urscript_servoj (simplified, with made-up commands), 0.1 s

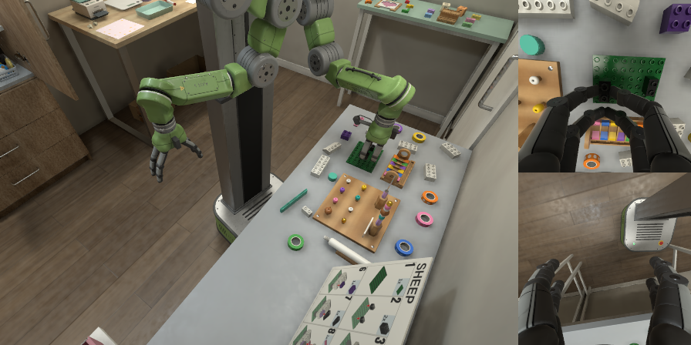R joints 98 -67 75 92 136 125 -53, 50 -406 102, 0 0 -100, 0 100 0, 126, tips 18 -74 147, 18 74 147, -18 74 147, -18 -74 147. L joints -13 -18 43 80 49 -133 -13, 426 117 55, 0 0 -100, -26 97 0, 9, tips 18 11 145, 18 -13 145, -18 -4 145, -18 5 145. Torso joints 834. Base. Camera 681 -634 786, -48 44 -76, 68 74 0
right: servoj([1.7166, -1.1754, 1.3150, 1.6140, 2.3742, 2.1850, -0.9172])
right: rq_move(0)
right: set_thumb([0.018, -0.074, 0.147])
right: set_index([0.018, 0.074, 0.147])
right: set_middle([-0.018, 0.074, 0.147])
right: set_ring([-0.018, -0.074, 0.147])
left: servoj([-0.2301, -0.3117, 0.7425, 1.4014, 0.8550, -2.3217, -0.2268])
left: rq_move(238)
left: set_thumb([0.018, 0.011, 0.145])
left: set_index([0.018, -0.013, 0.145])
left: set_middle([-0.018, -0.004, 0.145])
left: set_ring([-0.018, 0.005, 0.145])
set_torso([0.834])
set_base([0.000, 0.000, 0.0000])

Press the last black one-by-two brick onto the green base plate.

left: servoj([-0.2283, -0.3046, 0.7222, 1.3988, 0.8371, -2.2942, -0.2466])
left: rq_move(255)
left: set_thumb([0.018, -0.018, 0.127])
left: set_index([0.018, 0.029, 0.116])
left: set_middle([-0.018, 0.037, 0.111])
left: set_ring([-0.018, -0.035, 0.113])
